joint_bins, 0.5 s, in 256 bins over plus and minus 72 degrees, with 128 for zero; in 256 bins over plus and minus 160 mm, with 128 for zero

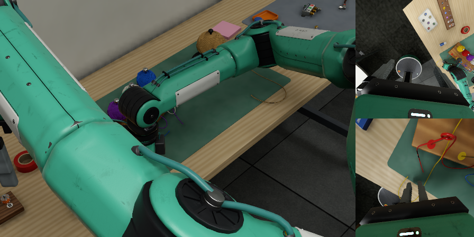R joints 42 58 -52 108 66 -92 40, 525 -353 833, 0 0 -100, 2 -100 0, 17. L joints 122 5 -104 60 -57 98 -127, 650 -17 1258, 0 0 -100, 0 -100 0, 110. Torso joints 637. Camera 395 514 1763, 4 -75 -66, -100 -1 -5

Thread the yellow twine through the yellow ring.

133 127 120 130 129 129 63 39 128 128 128 128 128 128 128 255 128
